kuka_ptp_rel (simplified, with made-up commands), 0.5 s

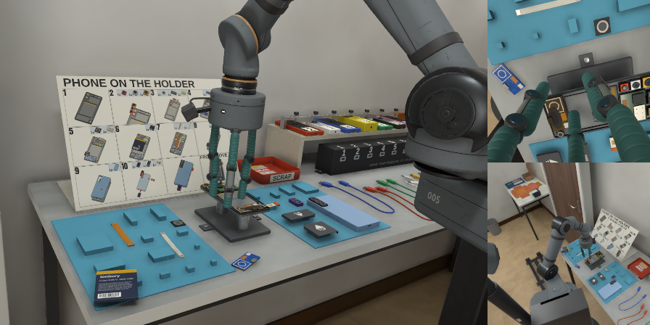R joints -12 71 34 107 -11 45 65, 402 -282 85, 1 -1 -100, 69 -72 1, 49. Torso joints 745. Base. Camera 647 439 390, -34 -89 -30, -94 32 10

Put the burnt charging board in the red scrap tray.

PTP_REL {A1 -4.51, A2 8.96, A3 -3.37, A4 7.49, A5 1.12, A6 -5.07, A7 22.62}
